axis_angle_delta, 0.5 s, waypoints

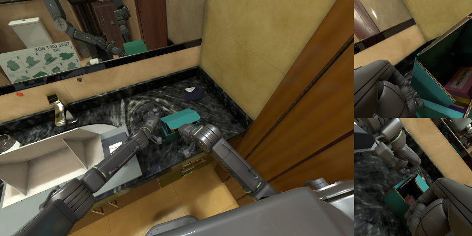R 451 -140 144, 12 -1 -99, 93 35 11, 0, tips 18 37 68, 15 40 105, 5 37 63, -8 34 56, -18 32 50. L 600 -59 79, 31 -39 -87, -83 33 -45, 0, tips 18 -36 68, 17 -27 98, 5 -37 63, -8 -34 56, -19 -33 50. Base. Head -15 52. Camera 127 -20 738, 59 -16 -79, -26 -97 0

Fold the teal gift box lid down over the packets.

right position: -0.2 0.1 0.0; thumb: 0.1 0.0 0.0; index: 0.0 0.0 0.0; middle: 0.0 0.0 0.0; ring: 0.0 0.0 0.0; little: 0.0 0.0 0.1
left position: -0.2 0.1 -1.4; rotation: 0.75 0.22 -0.63 0.7; thumb: 0.1 -0.1 0.0; index: -0.3 -1.4 0.7; middle: 0.0 0.0 0.0; ring: 0.0 0.0 0.0; little: 0.0 0.0 0.1
base: 0.0 0.0 0.0
head: -0.4 -0.1
